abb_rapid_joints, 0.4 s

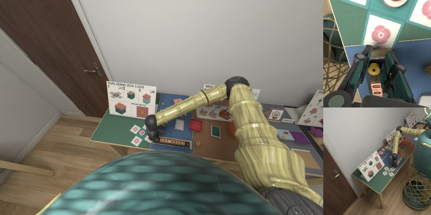R joints 83 21 64 124 -112 -71 49, 452 63 46, 0 0 -100, 86 -50 0, 28. Torso joints 779. Base. Camera 126 1 821, 62 1 -78, 2 -100 0
MoveAbsJ [82.8,20.6,64.1,123.7,-112.3,-70.8,48.6], vmax, fine, tool0;
g_MoveTo 27.6;
Set_torso [778.6];
Set_base [0.0,0.0,0.0];

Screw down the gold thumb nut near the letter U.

MoveAbsJ [89.1,16.6,57.4,125.5,-111.3,-64.4,2.7], vmax, fine, tool0;
Set_torso [777.2];
